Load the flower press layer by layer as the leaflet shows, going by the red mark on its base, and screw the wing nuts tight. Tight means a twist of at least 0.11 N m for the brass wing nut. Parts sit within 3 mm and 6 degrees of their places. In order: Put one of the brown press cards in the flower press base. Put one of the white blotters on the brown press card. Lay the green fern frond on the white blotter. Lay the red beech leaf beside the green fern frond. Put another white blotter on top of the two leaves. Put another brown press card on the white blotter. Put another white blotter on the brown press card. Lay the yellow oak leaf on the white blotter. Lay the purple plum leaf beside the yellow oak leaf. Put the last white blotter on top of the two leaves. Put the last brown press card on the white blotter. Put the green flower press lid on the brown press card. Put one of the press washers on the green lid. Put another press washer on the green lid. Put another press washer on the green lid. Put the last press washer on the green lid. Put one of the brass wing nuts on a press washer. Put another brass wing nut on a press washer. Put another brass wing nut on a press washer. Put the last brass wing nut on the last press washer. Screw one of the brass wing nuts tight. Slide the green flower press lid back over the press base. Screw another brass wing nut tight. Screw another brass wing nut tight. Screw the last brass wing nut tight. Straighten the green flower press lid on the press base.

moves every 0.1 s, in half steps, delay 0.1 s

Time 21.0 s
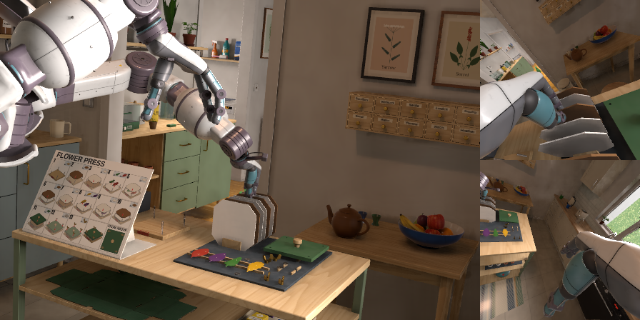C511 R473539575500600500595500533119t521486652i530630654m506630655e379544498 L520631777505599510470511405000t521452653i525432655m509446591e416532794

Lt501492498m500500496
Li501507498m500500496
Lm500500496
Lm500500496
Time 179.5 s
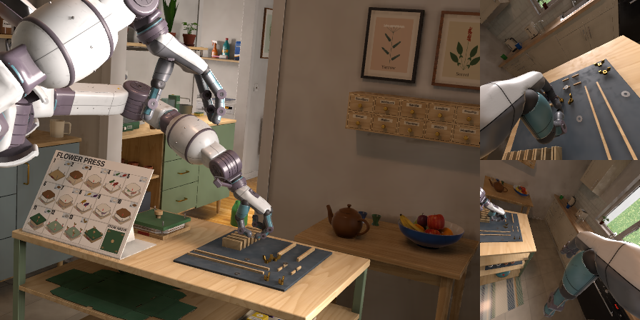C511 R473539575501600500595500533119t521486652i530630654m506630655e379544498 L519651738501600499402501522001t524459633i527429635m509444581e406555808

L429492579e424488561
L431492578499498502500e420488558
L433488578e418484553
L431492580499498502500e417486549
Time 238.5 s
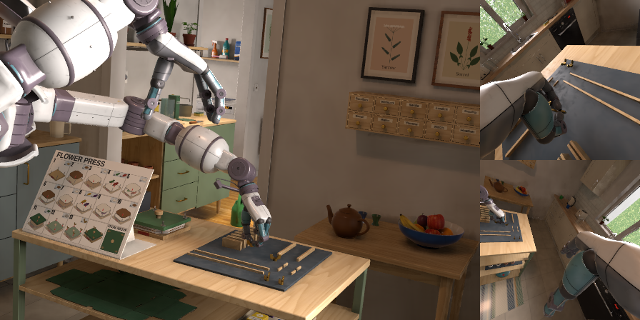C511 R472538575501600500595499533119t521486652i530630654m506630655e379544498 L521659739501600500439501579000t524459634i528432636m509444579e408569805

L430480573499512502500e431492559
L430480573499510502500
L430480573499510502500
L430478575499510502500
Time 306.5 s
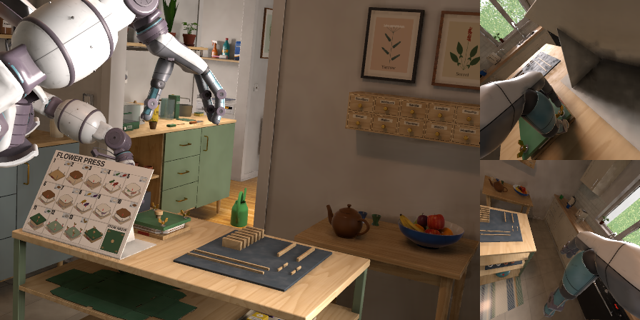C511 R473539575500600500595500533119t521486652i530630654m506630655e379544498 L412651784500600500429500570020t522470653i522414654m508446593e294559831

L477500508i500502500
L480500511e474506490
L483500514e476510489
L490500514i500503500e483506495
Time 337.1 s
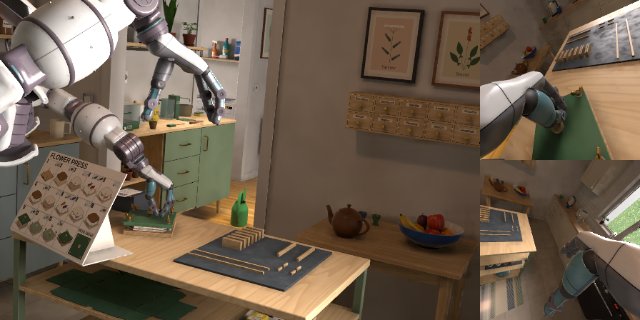C511 R473539575500600500595500533119t521486652i530630654m506630655e379544498 L439653788500600499402500479000t524448652i534431655m509432654e319558836

Lt498494498i499506498m499505498
Lt499483493i497511496m499509495
Lt500476490i497513494m499511494
Lt501477490i497513495m499510495
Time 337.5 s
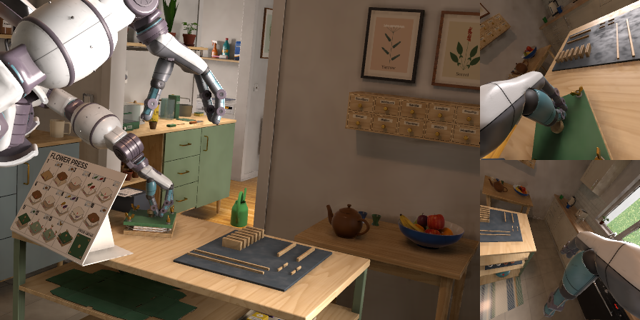C511 R473539575500600500595500533119t521486652i530630654m506630655e379544498 L439653788500600499402500479000t523446652i534434655m508437653e319558836

L500498500t501481491i497512495m499508496
L500484500t500489495i498507497m499504498
L500468500499502502500t499496498i499504499m500501500
L505466504500510508500t498502500i500501500m500497502
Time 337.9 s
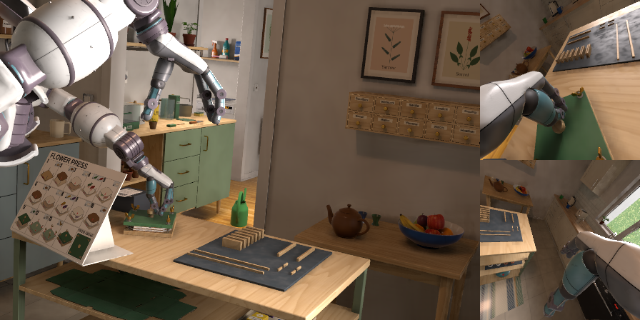C511 R473539575501600500595500533119t521486652i530630654m506630655e379544498 L439649789499600499402499480000t523446652i534434655m508438653e318557836

L512476510499520518500
L517486513497524524500i500501500
L519494512497526524500
L514498508497518516500
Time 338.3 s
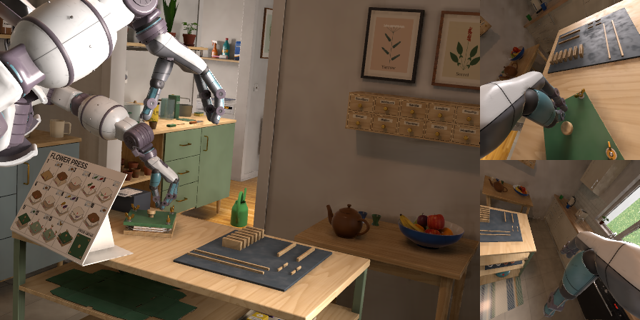C511 R473539575500600500595500533119t521486652i530630654m506630655e379544498 L442646791483599499401483498000t522448652i535434655m508436654e324554836

hold
L498498501499502502500i499501499
Lm501500500
L500498500i499501499
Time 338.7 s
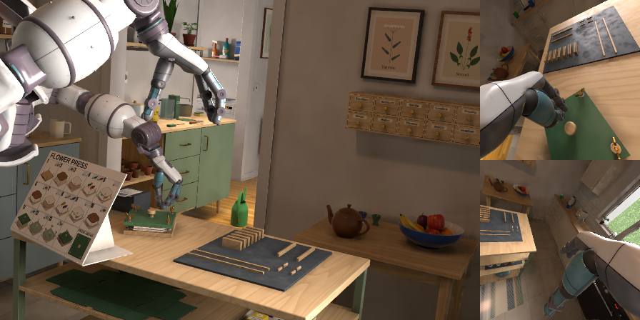C511 R472539575501600500595500533119t521486652i530630654m506630655e379544498 L442646792482598499402482500000t522448652i534435655m508436654e326553836

Lm500501500
Lt498503501i501495501m500498500
Lt498516504i502481505m501485504
Lt497540505i500455504m500467506
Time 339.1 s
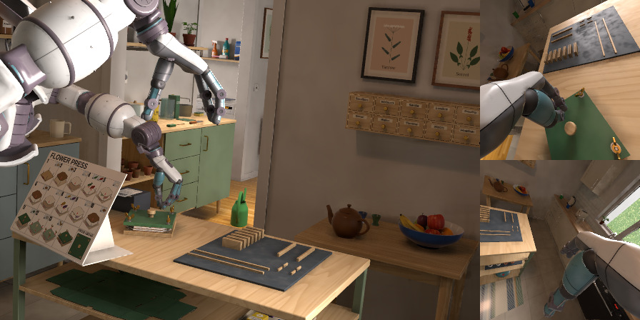C511 R473539575500600500595500533119t521486652i530630654m506630655e379544498 L442646792482598499402482500001t521452653i535428656m509433655e326553836

Lt500553501i498453501m498444502
Lt501548497i497463497m496448497
Lt502530495i495482497
Lt501516496i497485496
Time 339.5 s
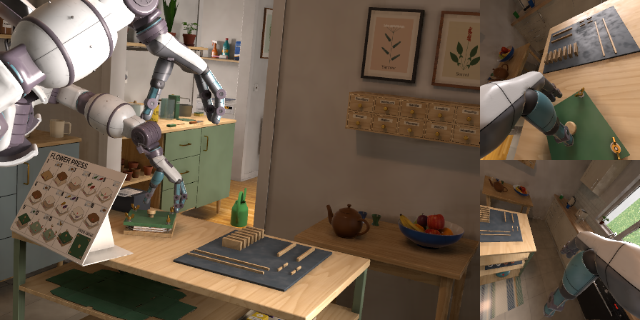C511 R472539575501600500595500533119t521486652i530630654m506630655e379544498 L442646792482598499402482500110t521507654i532380656m506374656e326553836

hold
L500502500t500501499i499495498m500501499
L500514500500498500500t500499500
L501528498i500499500
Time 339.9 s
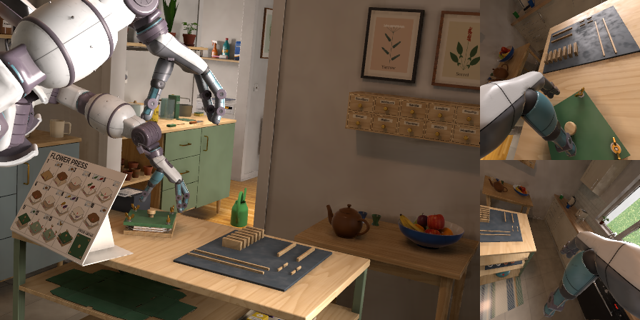C511 R472539575501600500595500533119t521486652i530630654m506630655e379544498 L442647792482598499402482499118t521512652i530375655m505372654e326554836

L501536498i500497499e510502501
L502536501e510502501
L502530501e508504500
L498526499e506506500
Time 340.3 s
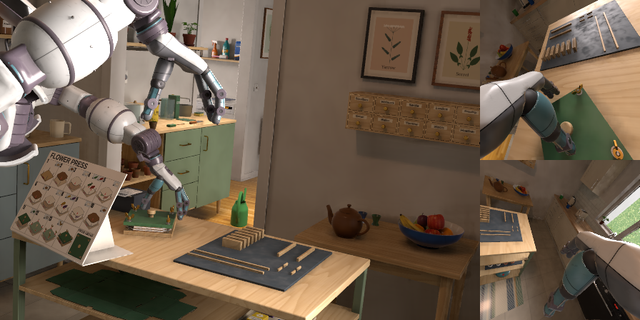C511 R473539575500600500595500533119t521486652i530630654m506630655e379544498 L443654791481598499402481499119t521512652i530372654m505372654e329555836

L500516500e504502501
hold
hold
hold
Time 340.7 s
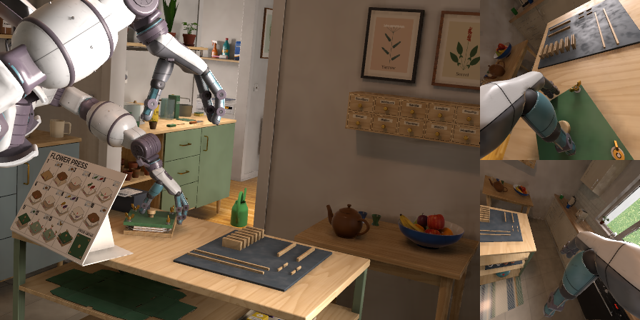C511 R473539575501600500595500533119t521486652i530630654m506630655e379545498 L443656791482598499402482499119t521512652i530372654m505372654e330555836

Lt500495501i500503500m500502500
Lt500491501i500506500m500505500
Li500506500m500506500
Lt500494500i500506500m500506500
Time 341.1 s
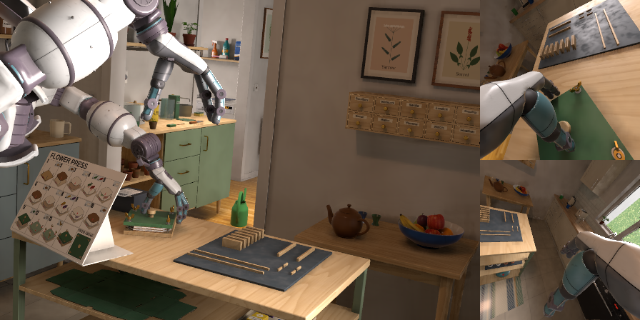C511 R473539575500600500595500533119t521486652i530630654m506630655e379545498 L442656791482598499402482499106t521504653i530379654m505377654e330555836

Lt501500500i500506500m500506500
Lt500501500i500506500m500506500
Li500506500m500506500
Li500501500m500505500
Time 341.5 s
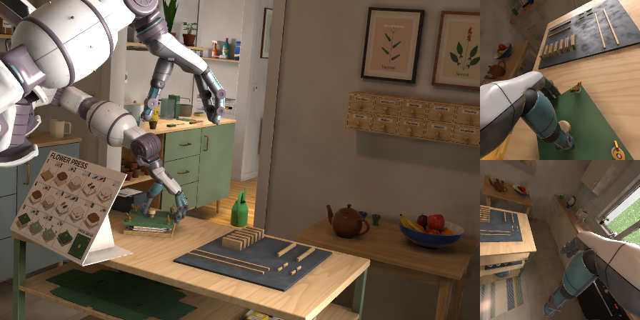C511 R473539575500600500595500533119t521486652i530630654m506630655e379545498 L443656791482598499402482499101t521505653i530385654m506384654e330555836

Lm500505500
L498500499t500495501i500503501m500501501
Lt500490502i500508501m500502501
Lt500484502i500512501m500504500
Lt500484502i500512501m500506500
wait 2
L503500503500488500500
L504500507500478500500
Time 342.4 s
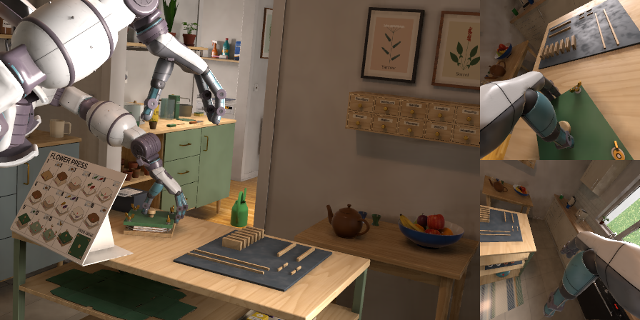C511 R473539575500600500595500533119t521486652i530630654m506630655e379545498 L443656791482598498402482495097t520503654i530385655m506384655e330555836

L505500510500474500500
L505502510500474500500t504486501
L506502508500472500500
L505500510499472502500
